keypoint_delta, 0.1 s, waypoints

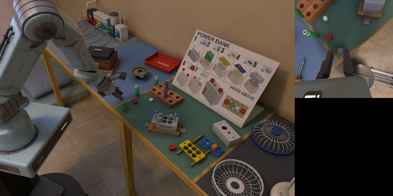R -115 632 783, 61 79 10, 16 0 -99, 27. Base. Camera 725, 0 63 78, 100 0 0

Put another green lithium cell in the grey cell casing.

R501503500497502500499502500 B500500500
